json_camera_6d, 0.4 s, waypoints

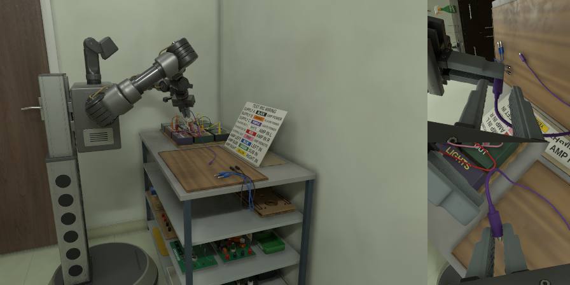R -144 -146 1649, 12 72 69, 97 6 -24, 12. L -156 -173 1689, 31 63 -71, 12 71 69, 28. Base. Camera 501, 0 -97 -26
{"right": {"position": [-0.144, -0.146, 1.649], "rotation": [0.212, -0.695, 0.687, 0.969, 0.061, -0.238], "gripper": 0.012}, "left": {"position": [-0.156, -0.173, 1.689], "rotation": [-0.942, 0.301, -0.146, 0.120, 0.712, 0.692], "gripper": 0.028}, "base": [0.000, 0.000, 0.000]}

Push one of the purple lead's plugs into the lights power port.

{"right": {"position": [-0.144, -0.146, 1.649], "rotation": [0.204, -0.689, 0.695, 0.972, 0.055, -0.230], "gripper": 0.000}, "left": {"position": [-0.151, -0.167, 1.684], "rotation": [-0.942, 0.302, -0.148, 0.120, 0.714, 0.690], "gripper": 0.028}, "base": [0.000, 0.000, 0.000]}
